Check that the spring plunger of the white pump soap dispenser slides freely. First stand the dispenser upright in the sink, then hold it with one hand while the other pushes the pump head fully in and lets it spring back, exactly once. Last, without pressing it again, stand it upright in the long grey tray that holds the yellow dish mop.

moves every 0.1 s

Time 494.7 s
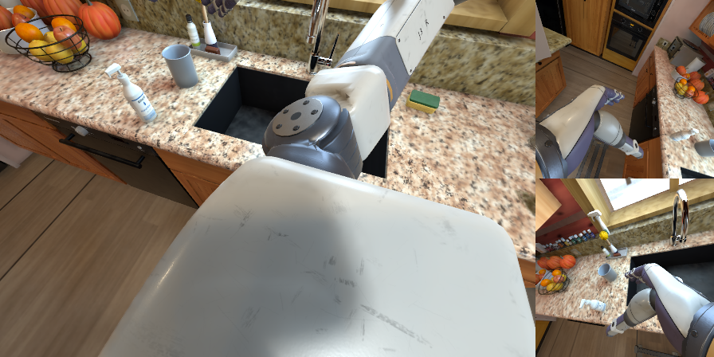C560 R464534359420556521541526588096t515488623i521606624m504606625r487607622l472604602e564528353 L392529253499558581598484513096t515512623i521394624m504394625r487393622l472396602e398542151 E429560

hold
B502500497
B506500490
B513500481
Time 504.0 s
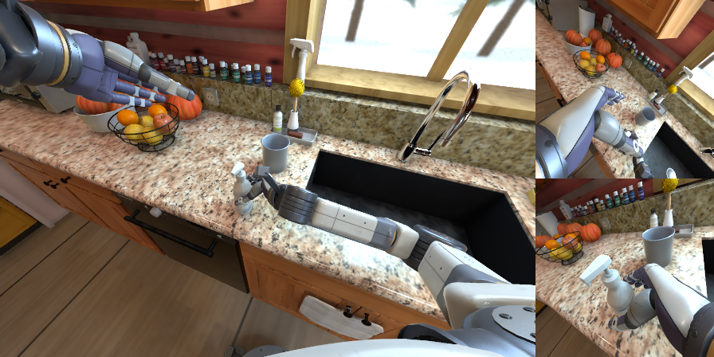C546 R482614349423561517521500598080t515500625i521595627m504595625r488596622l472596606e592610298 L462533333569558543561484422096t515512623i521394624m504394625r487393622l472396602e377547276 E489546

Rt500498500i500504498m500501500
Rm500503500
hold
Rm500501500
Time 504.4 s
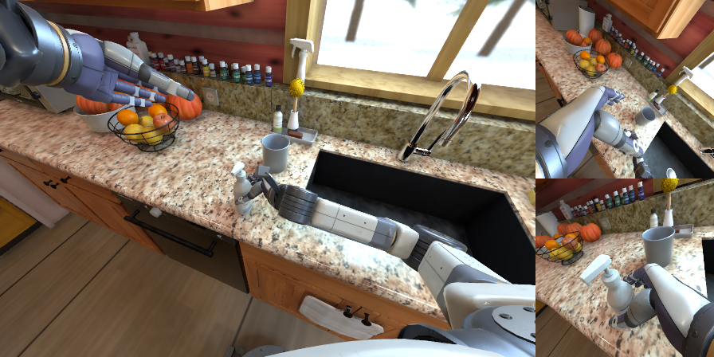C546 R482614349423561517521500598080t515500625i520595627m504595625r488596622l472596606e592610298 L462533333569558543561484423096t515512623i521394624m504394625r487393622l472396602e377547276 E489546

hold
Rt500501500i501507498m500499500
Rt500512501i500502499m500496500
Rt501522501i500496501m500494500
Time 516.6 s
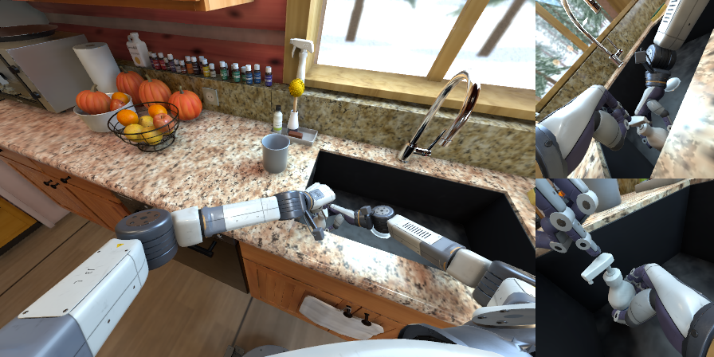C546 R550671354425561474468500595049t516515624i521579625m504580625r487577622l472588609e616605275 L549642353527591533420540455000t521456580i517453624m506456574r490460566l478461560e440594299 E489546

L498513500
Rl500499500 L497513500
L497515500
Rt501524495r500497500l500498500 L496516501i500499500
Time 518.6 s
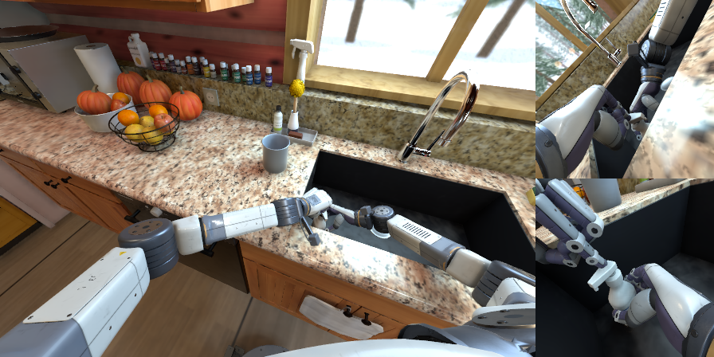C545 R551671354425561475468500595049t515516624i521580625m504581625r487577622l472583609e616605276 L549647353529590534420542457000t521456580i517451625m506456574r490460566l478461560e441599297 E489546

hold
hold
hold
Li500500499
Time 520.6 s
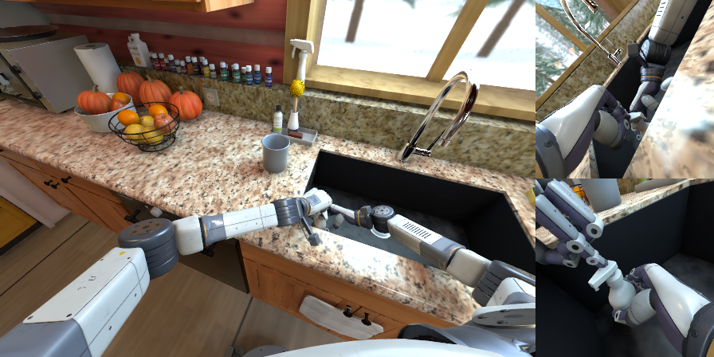C545 R551671354425561475468500595049t515516624i521580625m503581625r487577622l472583609e616605276 L549647353529590534420542457000t521455580i517449625m506456574r490460566l478461560e440599297 E489546

hold
hold
L497513504
L498508504
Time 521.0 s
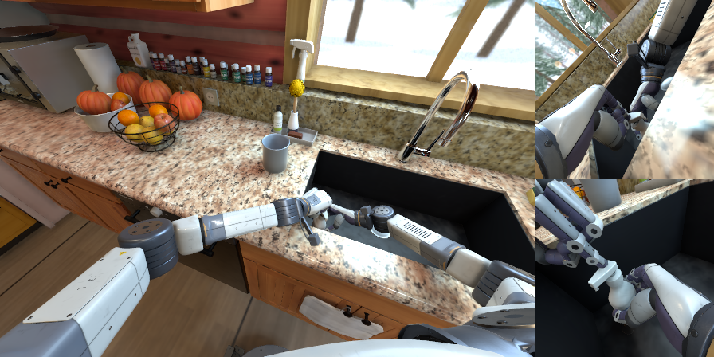C545 R551671354425561474468500595049t515516624i521580625m503581625r487577622l472583609e616605276 L549647353529590534420542457000t521455580i517449625m506456574r490460566l478461560e440599297 E489546

L500502504
L502496503
L502493502
L502490501i499496501
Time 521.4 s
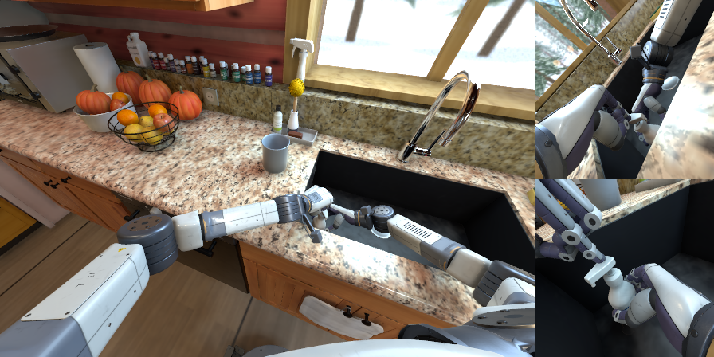C546 R550671354425561474468500595049t515516624i521580625m504581625r487577622l472583609e616605275 L549644353527590533420540456000t521456580i517452625m506456574r490460566l478461560e440596298 E489546

L502488501
L501485500i499495501e499489505
L501484500i500499500e498488506
L500485500i500501500e497490505
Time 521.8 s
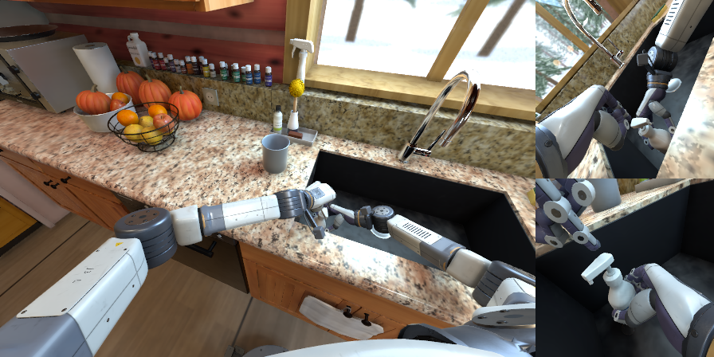C546 R550671354425561474468500595049t516516624i521579625m504581625r487577622l472583609e616605275 L549639353527591533420540455000t521456580i517451625m506456574r490460566l478461560e440593299 E489546

L500491500e498494503
hold
L500500500
hold
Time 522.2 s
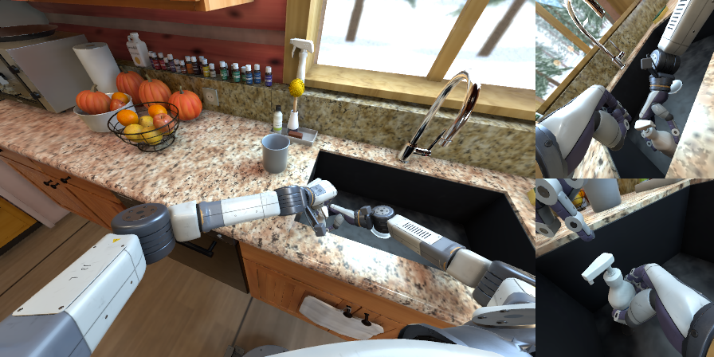C546 R550671354425561474468500595049t516516624i521579625m504581625r487577622l472583609e616605275 L549636353527591533420540455000t521455580i517452625m506456574r490460566l478461560e439591300 E489546

hold
hold
L500500500
hold
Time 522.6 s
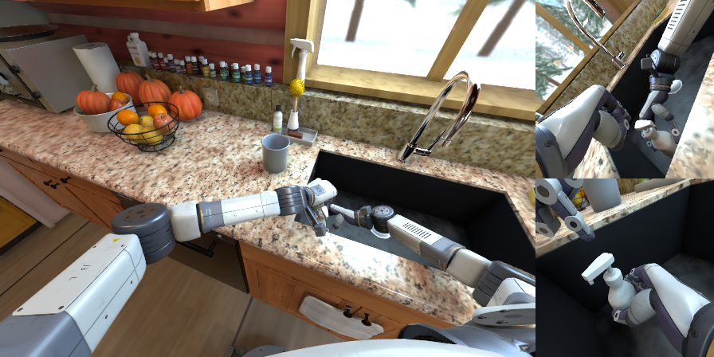C546 R550671354425561474468500595049t516516624i521579625m504581625r487577622l472583609e616605275 L549636353527591533420540455000t521455580i517452625m506456574r490460566l478461560e439591300 E489546

L500498500
L498486500
R500498500 L494472499
R500487500 L485461496
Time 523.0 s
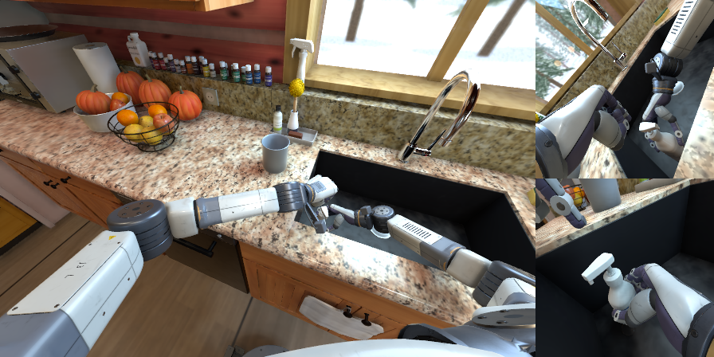C546 R550671354425561474468500595049t516516624i521579625m504581625r487577622l472583609e616605275 L548631353527591533420540455000t521455580i517452625m506456574r490460566l478461560e437588301 E489546

R500473501 L475458493
R501458501 L464461491
R501448501 L458466489e456476498
R501441501 L454470488e453475494
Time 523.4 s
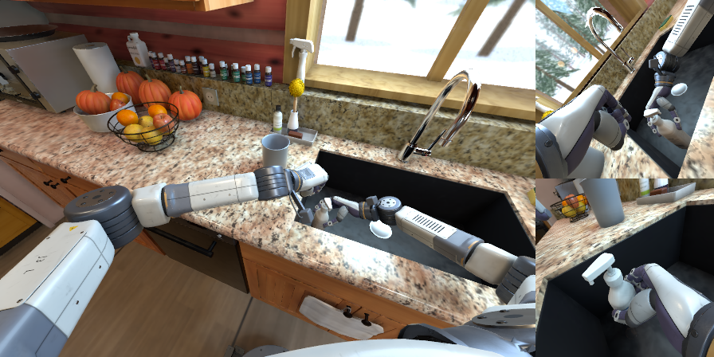C546 R550657354425561474468500595049t516516624i521579625m504581625r487577622l472583609e623596274 L536615350527591533420540456000t521455580i517452625m506456574r490460566l478461560e423579302 E489546

R501439501 L453470488e451475490
R501440501 L453471489e453475487
R501441502t500524495l500499500 L453471489e455475484
R501441506500503500500 L456473489e458474482
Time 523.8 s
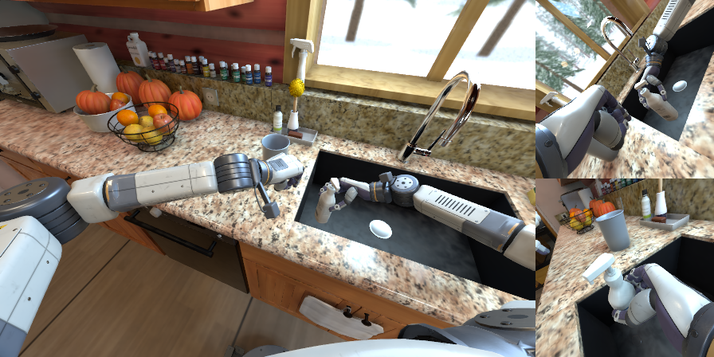C546 R551633355425561474468500595049t515516624i521579625m504581625r487577622l472582609e630581274 L517604345527591533420540456000t521455580i517452625m506456574r490460566l478461560e404570297 E489546

R501442510500506500500 L460476490
R501447515500512501500 L465479491
R501452519500517501500 L470481493
R500461523500520500500 L475485494
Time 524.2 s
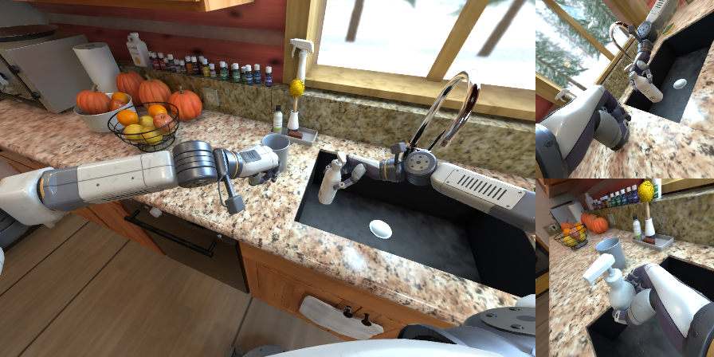C546 R551611360422561486482500598049t515516624i521579625m504581625r487577622l472582609e634568273 L502595342527591533420540456000t521455580i517452625m506456574r490460566l478461560e391561290 E489546

R500467527500520500500 L481488495
R499473530500520501500 L489494497
R499478532500520501500 L496498500
R499484533500521500500
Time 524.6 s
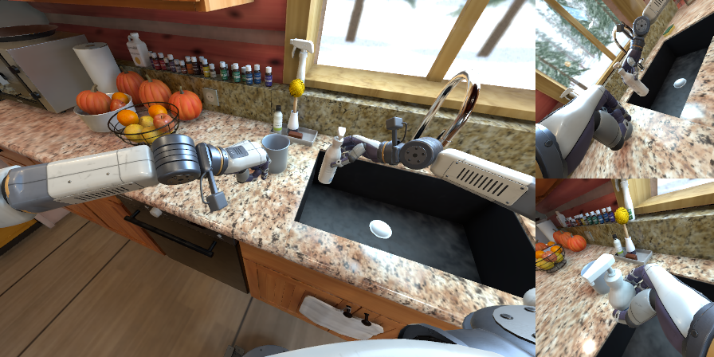C546 R551600373421561508509500600049t515516624i521579625m504581625r487577622l472582609e633566276 L497591340527591533420540456000t521455580i517452625m506456574r490460566l478461560e387558286 E489546

R500488534500521500500
R499491535500521500500
R499493535500521500500
R498496535500521500500e480522526
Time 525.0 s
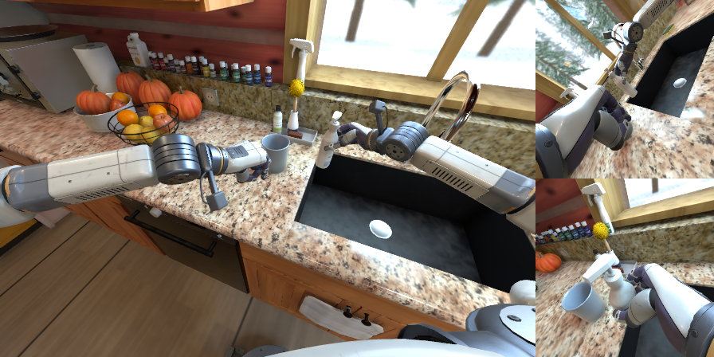C546 R551596387426561529537500593049t514516624i521579625m504581625r487577622l472582609e627574284 L497591341526591533420539456000t521455580i517452625m506456574r490460566l478461560e386558286 E489546

R499497535500521500500e476524527
R498499535500521500500e472524529
R498500535500521500500e468523530
R497501537500521500500t502524496m500492499l500499500e464520532
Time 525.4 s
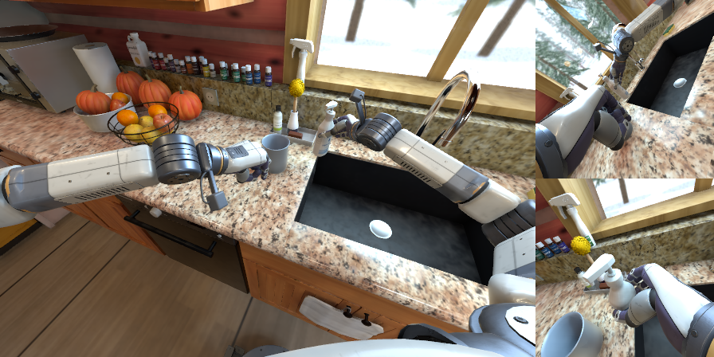C546 R550595402437561549561500579049t514516624i521579625m504581625r487577622l472582609e617583295 L497591341526591533420539455000t521455580i517452625m506456574r490460566l478461560e386558286 E489546

R497501538500521500500e460517533
R497501540500521500500e458512533
R497501541500520500500e455507533
R497501541500519500500e454502532
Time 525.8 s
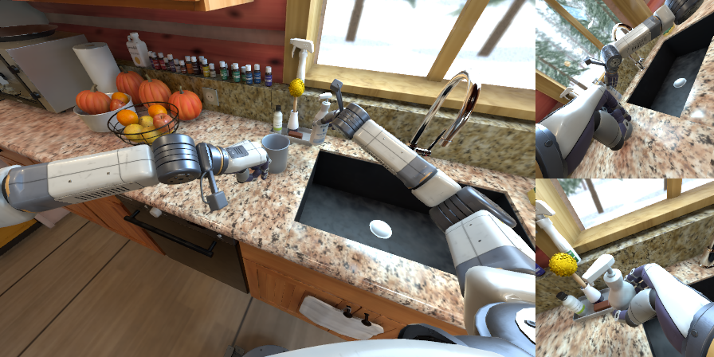C546 R550595419453560564581500559049t515515625i521579625m504580625r487577622l472581609e601588308 L497591340526591533420539455000t521455580i517452625m506456574r490460566l478461560e386558286 E489546

R497501538500517499500
R497501532500513499500
R498501525500510500500
R500501515500506500500
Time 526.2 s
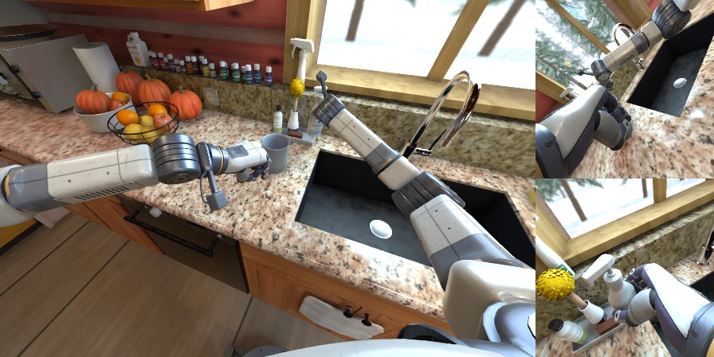C546 R549595432466560572591500542049t515515625i521579625m504580625r487577622l472581609e585586318 L497591340526591533420539455000t521455580i517452625m506456574r490460566l478461560e387558286 E489546

hold
hold
hold
hold
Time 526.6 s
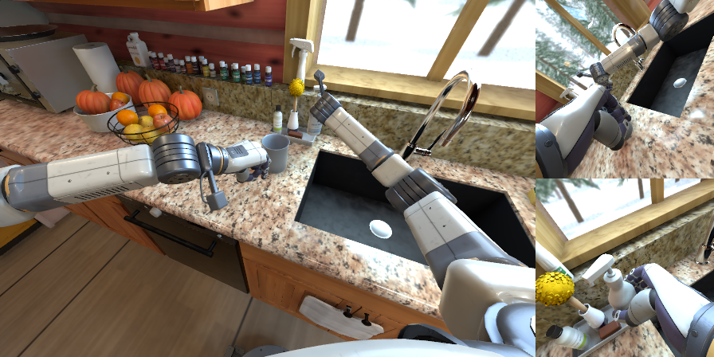C546 R549595434468560573591500540049t515515625i521579625m504580625r487577622l472581609e583586319 L497591341527591533420539456000t521455580i517452625m506456574r490460566l478461560e386558286 E489546

Rt503524495l500499500
hold
hold
hold
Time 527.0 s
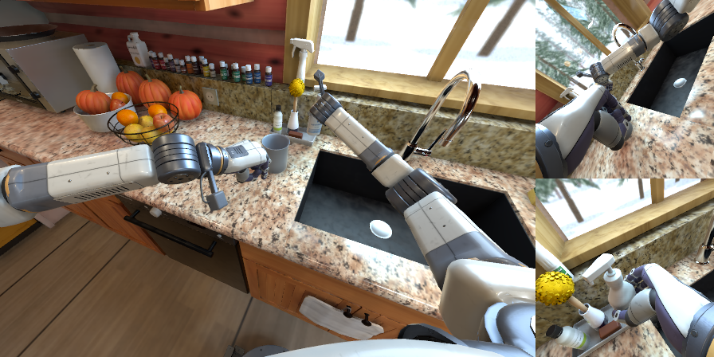C546 R549595434468561573591500540049t516515625i521579625m503580625r487577622l472580609e583586319 L497591340527591533420540455000t521455580i517452625m506456574r490460566l478461560e387558286 E489546

Rl500498500
hold
hold
hold
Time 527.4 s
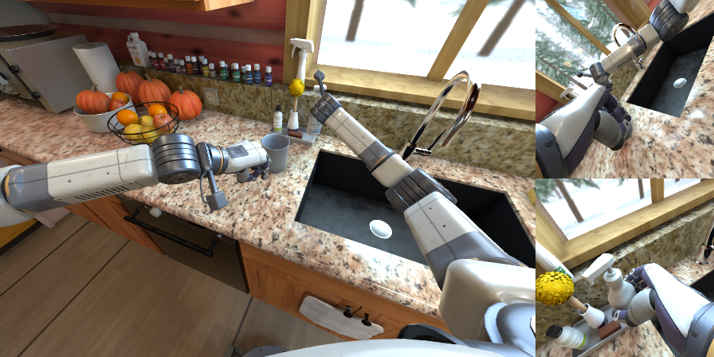C546 R549595434468561573591500540049t516515625i521579625m503580625r487577622l472578609e583586319 L497591340527591533420540455000t521455580i517452625m506456574r490460566l478461560e386558286 E489546

Rt501524495l500498500
hold
hold
hold
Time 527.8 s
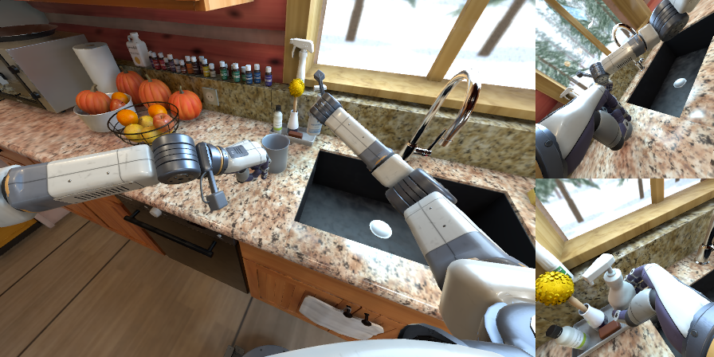C546 R549595434468561573591500540049t515515625i521579625m503580625r487577622l472577609e583586319 L497591340527591533420540455000t521455580i517452625m506456574r490460566l478461560e386558286 E489546

Rl500498500
hold
hold
hold
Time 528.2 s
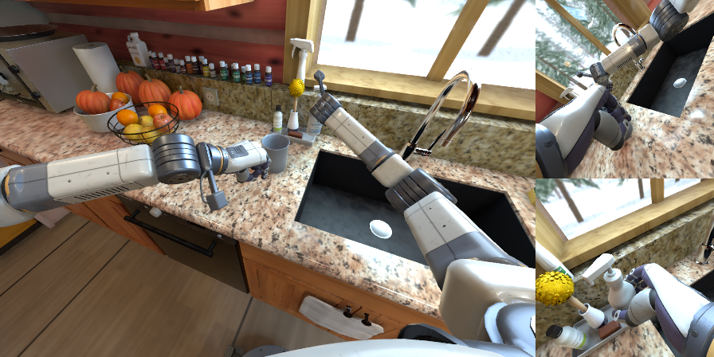C546 R549595434468561573591500540049t515515625i521579625m503580625r487577622l472575609e583586319 L497591340527591533420540455000t521455580i517452625m506456574r490460566l478461560e386558286 E489546

hold
R499499511499500500500
R498499524498500499500
R496500533497500499500
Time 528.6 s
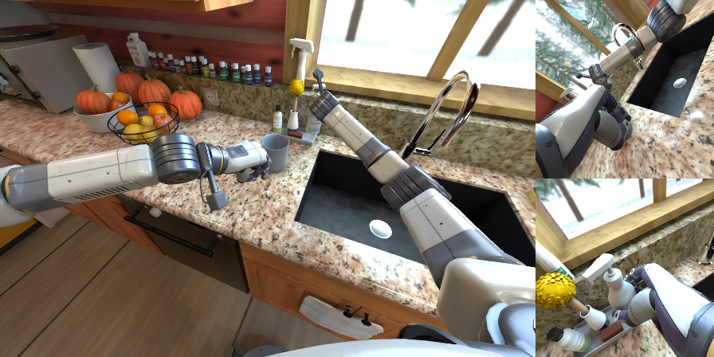C546 R549595439468562572591500541049t515515625i521579625m503580625r487577622l472575609e579584322 L497591341526591533420539456000t521455580i517452625m506456574r490460566l478461560e386558286 E489546

R496504535497500499500 L499500500
R497513531
R498522524499501499500
R500529513
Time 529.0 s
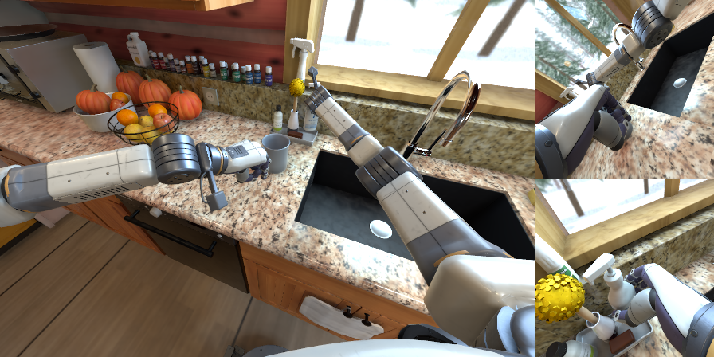C546 R548601451469564570591501541049t515515625i521579625m503580625r487577622l472575609e563576327 L497591340527591533420539455000t521455580i517452625m506456574r490460566l478461560e387558286 E489546

R500529505
R501527500
R500520499
R500514499
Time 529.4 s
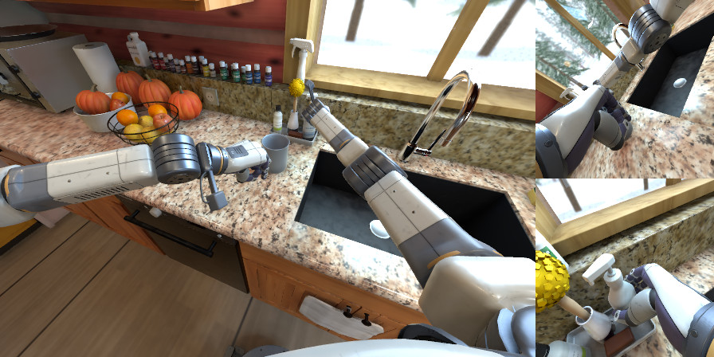C546 R548611452469564570592500540049t515515625i521579625m503580625r487577622l472575609e557577327 L497591340526591533420539456000t521455580i517452625m506456574r490460566l478461560e386558286 E489546

R500508500
R500504500
hold
hold
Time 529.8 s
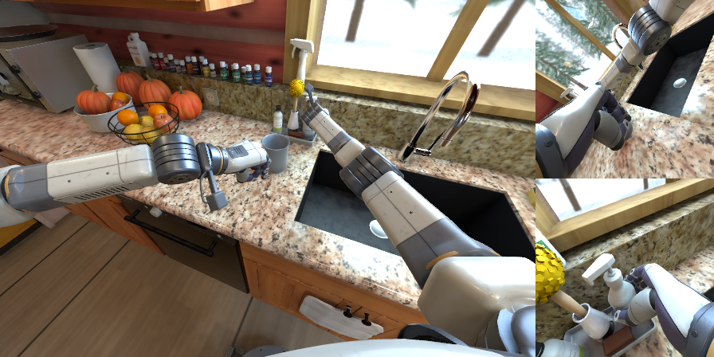C545 R548613453469564570592500540049t516515625i521579625m504580625r487577622l472575609e556578328 L497591341527591533420540456000t521455580i517452625m506456574r490460566l478461560e387558287 E489546

hold
hold
R501502500500500500500
hold
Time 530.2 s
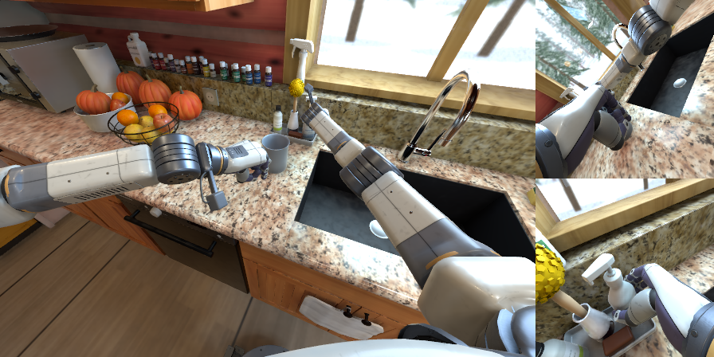C546 R548613453469564570592500540049t516515625i521579625m504580625r487577622l472575609e556578328 L497591340527591533420540456000t521455580i517452625m506456574r490460566l478461560e387558287 E489546

hold
Rt500524495
hold
Rt499519497i499489499m501495499r500498500
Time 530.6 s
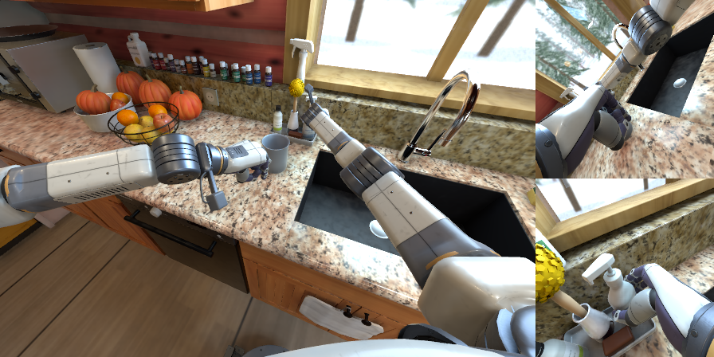C546 R548613453469564570592500540049t516515625i521579625m504580625r487577622l472575609e557578328 L497591340527591533420540456000t521455580i517452625m506456574r490460566l478461560e387558287 E489546

Rt500506500i500496500m500498500r500499500
Rt500499500i500501500m500501500r500501500l500501500
Rt500497500i500503500m500503500r500503500l500504500
Rt500496500i500505500m500505500r500506500l500506500
